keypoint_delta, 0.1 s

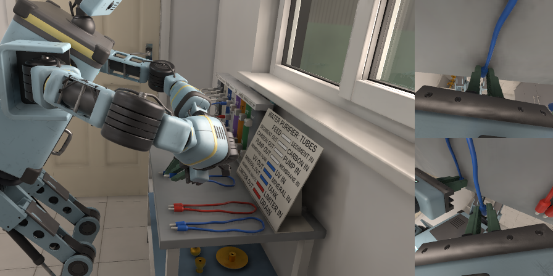R -57 459 904, -60 65 47, 15 66 -73, 13. L -88 508 1022, -51 86 1, -2 0 -100, 13. Base. Camera 524, 3 35 94, 100 -8 0

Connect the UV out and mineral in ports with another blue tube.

R503494504498514480496496499 L500497500500500513500500486
